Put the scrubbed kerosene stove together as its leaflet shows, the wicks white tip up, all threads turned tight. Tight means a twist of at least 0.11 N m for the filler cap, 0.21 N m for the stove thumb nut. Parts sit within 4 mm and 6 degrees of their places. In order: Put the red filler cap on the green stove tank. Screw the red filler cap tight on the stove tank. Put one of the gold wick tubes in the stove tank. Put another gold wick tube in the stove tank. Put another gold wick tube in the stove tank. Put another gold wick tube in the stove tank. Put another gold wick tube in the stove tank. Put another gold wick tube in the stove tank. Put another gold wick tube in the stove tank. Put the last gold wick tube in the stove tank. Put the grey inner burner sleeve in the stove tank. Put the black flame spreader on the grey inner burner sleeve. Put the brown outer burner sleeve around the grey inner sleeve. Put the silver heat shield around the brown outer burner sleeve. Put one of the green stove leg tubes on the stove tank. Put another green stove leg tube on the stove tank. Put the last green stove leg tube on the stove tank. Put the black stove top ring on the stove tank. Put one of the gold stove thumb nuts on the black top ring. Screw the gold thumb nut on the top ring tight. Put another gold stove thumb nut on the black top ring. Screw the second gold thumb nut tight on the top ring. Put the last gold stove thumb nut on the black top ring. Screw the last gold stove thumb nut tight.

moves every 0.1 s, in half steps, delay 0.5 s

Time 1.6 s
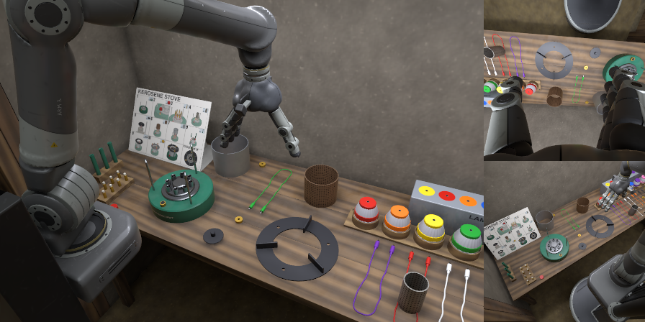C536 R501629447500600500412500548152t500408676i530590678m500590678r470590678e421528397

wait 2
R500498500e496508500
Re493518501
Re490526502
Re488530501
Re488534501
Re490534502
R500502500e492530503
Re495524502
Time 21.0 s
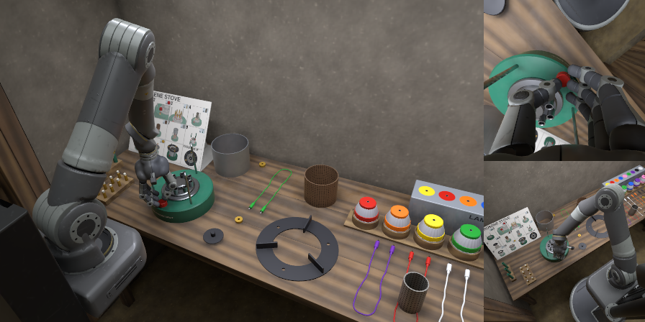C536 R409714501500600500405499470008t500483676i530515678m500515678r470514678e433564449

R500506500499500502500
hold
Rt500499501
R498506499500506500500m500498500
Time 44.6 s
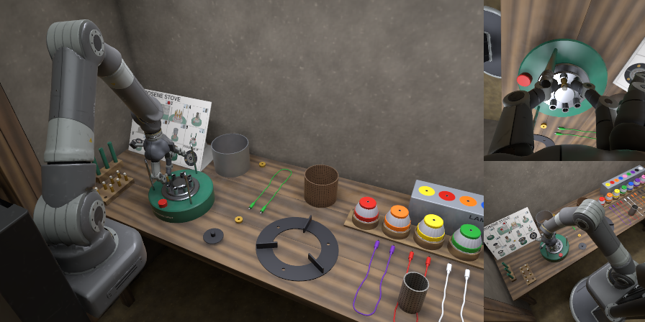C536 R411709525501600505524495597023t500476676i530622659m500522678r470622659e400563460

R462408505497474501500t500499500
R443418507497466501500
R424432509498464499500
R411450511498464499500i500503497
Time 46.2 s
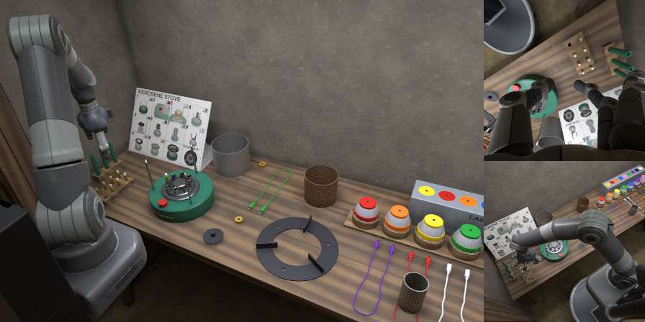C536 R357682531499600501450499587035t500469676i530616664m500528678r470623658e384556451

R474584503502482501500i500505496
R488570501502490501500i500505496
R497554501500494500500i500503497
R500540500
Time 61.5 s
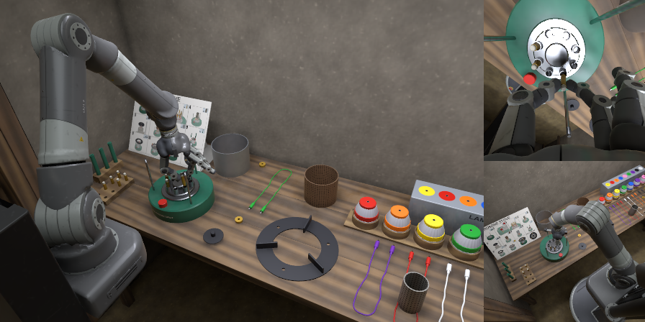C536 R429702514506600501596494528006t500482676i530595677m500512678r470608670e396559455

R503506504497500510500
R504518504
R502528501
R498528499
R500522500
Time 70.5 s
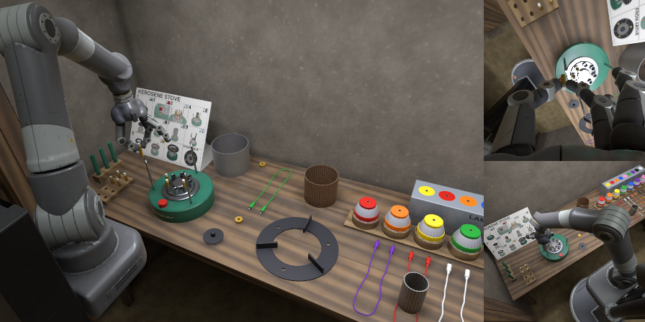C536 R399671521502600503581497558006t500482676i530595676m500512678r470594676e387548437

R523582489501480498500
R512572495503488499500
R505556498
R501540498
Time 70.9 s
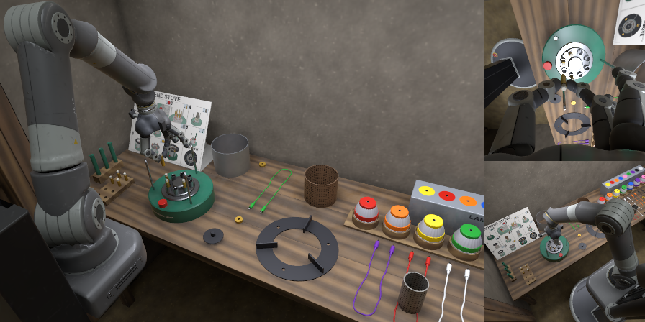C536 R415678515503600503563496578006t500483676i530595676m500512678r470594676e395548437

R498524499
R500510500
hold
R500500500
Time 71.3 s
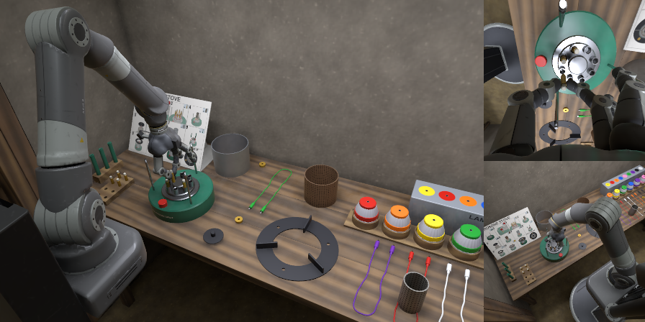C536 R421697512502600505548495587006t500483676i530595676m500512678r470594676e398553447

hold
hold
R500502500497500501500
R503506499496500503500
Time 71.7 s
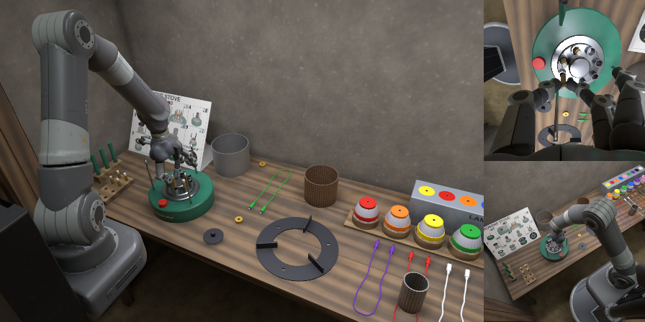C536 R421702512503600505548494587006t500483676i530595676m500512678r470594676e399555451

R502518501
R500528500
R500528500
R500522500
R500514500
hold
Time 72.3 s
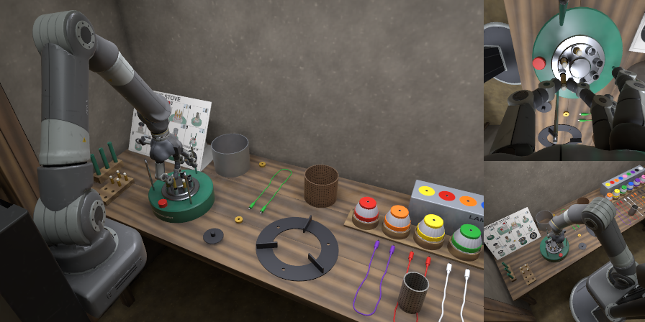C536 R421702512502600504548496587006t500483676i530595676m500512678r470594676e400556452

hold
hold
R500502500t500504499m500494498
Rt500499500m500499500
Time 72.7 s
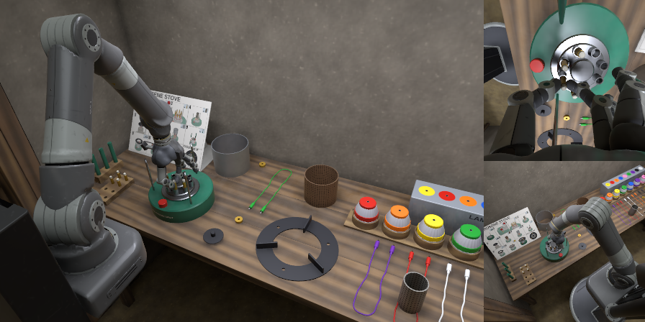C536 R421708512501600503549497587006t500483676i530595676m500512678r470594676e401559455

Rt500498500m500501500
Rt500497500m500503500
Rt500497500m500504500
Rt500493500i500509496m500508500r500509496
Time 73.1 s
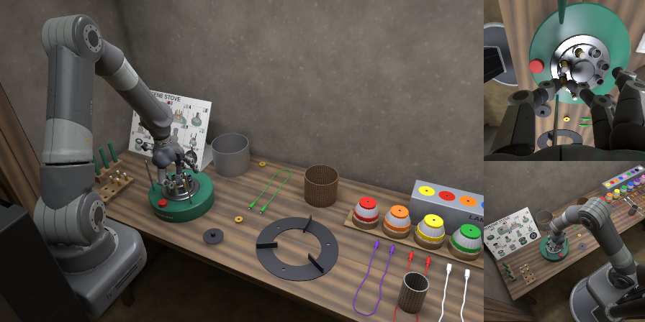C536 R421708512501600503549496587006t500483676i530595676m500512678r470594676e401559456

Rt500496500i500519490r500517491
Ri500520488r500517491
R500498500t500498500i500516489m500503500r500516489
R500476500t500494500i500512491m500507500r500514489
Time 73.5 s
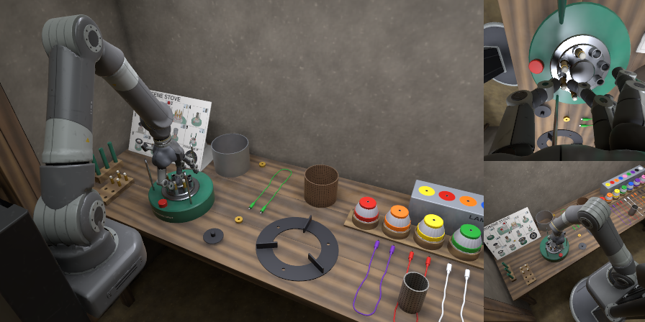C536 R421709512501600503549496587012t500480676i530595676m500515679r470594676e401559456

R498450499497500501500t500494500i500509493m500506499r500511491
R492426503497504501500
R482412509500512500500i500502498r500504497
R463412520500520500500m500501500
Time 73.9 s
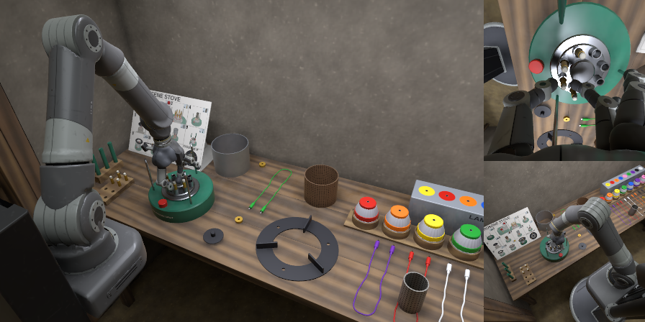C536 R421708512501600503549496587023t500476676i530613666m500522679r470611668e401559456

R443424529497526501500i500501499
R426448539497528501500i500503497
R414472546497528501500
R407494547497528501500i500503497
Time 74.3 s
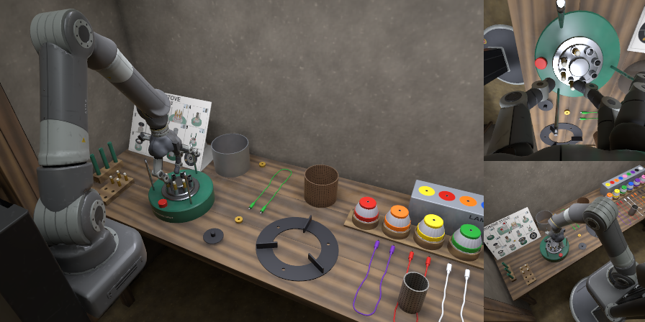C536 R421699513501600503550497587034t500470676i530624658m500527678r470623658e399555450

R407512547500526500500
R409526548500524500500
R411534547500522500500
R413542543501522503500
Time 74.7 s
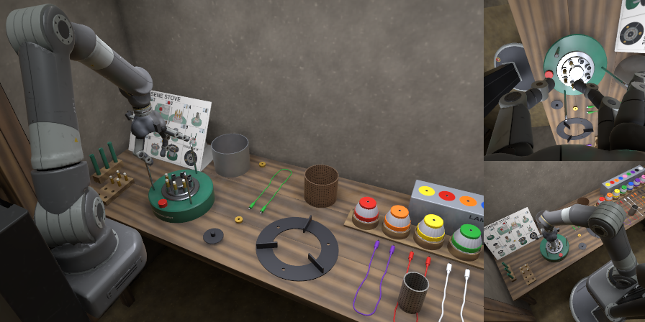C536 R409682519501600502565497576035t500470676i530623659m500528678r470625657e392550442

R417550541501522503500
R422558539502522501500
R425564538502524501500
R433570535502524501500
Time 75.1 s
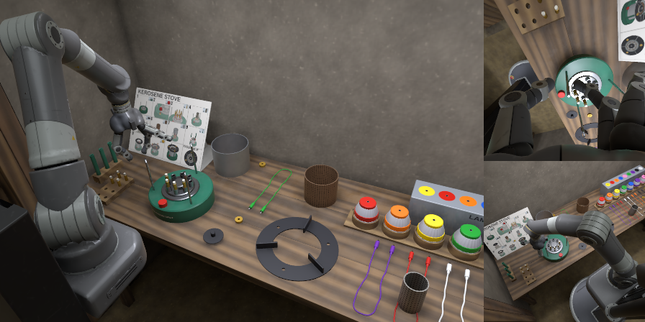C536 R386684530502600501580498560035t500469676i530622659m500528678r470625657e383555449

R442574531501524503500
R457572523501520503500
R472566515502512501500
R487554509504506502500
